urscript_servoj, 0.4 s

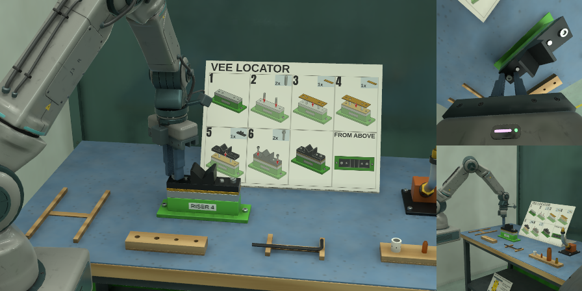R joints 52 37 31 107 -28 44 -143, 493 -233 97, 0 0 -100, -67 -74 1, 19. Torso joints 537. Base. Camera -792 -426 716, 92 7 -40, 7 -100 -1
servoj([0.9091, 0.6470, 0.5488, 1.8705, -0.4826, 0.7612, -2.4943])
rq_move(211)
set_torso([0.537])
set_base([0.000, 0.000, 0.0000])

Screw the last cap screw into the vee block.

servoj([0.9654, 0.6686, 0.6268, 1.8726, -0.5533, 0.7801, -2.7697])
rq_move(255)
set_base([0.000, 0.000, 0.0003])
